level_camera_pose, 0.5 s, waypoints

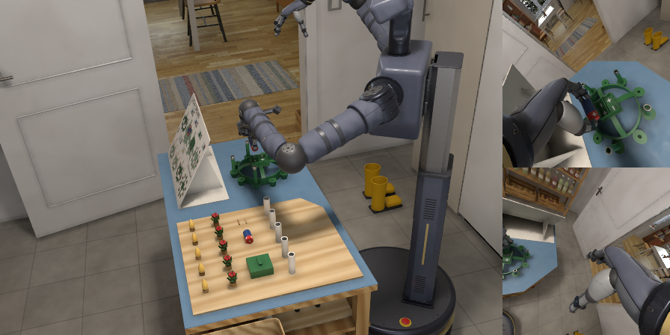R 104 680 2014, 0 100 0, -93 0 36, 96, tips 15 -12 123, 21 106 124, 4 106 125, -13 107 122, -28 104 102. L -69 1007 1749, 1 100 -1, 14 -1 -99, 44, tips 15 -17 124, 23 -76 125, 6 -75 125, -10 -42 56, -22 -42 51. Base. Camera 1161, -4 54 84, 100 8 0
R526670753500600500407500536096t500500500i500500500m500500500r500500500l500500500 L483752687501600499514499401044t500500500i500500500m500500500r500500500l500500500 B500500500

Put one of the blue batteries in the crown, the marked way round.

L484760693500600500514500401029t501482497i499509498m500508498r499500500l501500500
